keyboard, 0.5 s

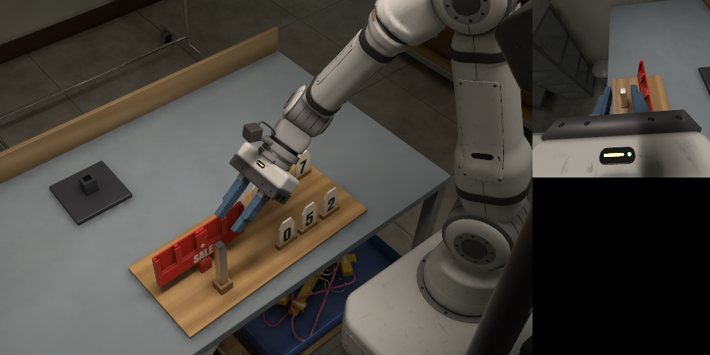R -56 860 726, -58 63 -51, -65 1 76, 34. Base. Camera 1872, 0 72 69, 100 -1 0

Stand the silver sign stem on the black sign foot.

> a20 f57 s18
